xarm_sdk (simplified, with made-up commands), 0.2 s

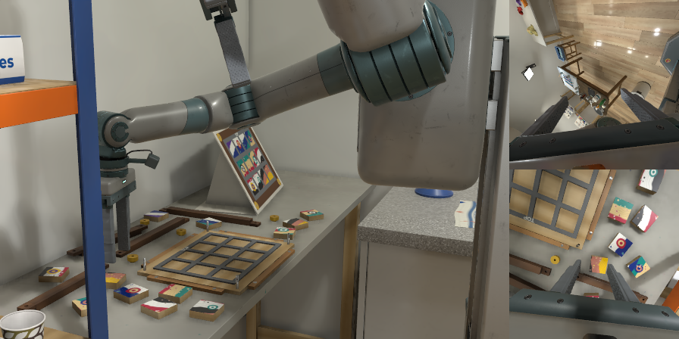R 642 -113 70, -1 0 -100, -7 100 0, 64. L 274 262 518, -41 65 -64, -1 -70 -71, 128. Base. Camera 35 999 539, 26 -94 -23, -96 -27 1
right.set_servo_cartesian([642.0, -113.1, 69.8, -179.9, -0.6, -176.0])
right.set_gripper_position(422)
left.set_servo_cartesian([273.6, 262.5, 518.4, -131.8, 17.2, 17.7])
left.set_gripper_position(850)
base.move(0.0, 0.0, 0.0)

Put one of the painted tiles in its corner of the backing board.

right.set_servo_cartesian([653.0, -97.9, 48.8, -179.9, 0.1, -175.5])
left.set_servo_cartesian([273.5, 262.6, 518.4, -131.8, 17.2, 17.7])
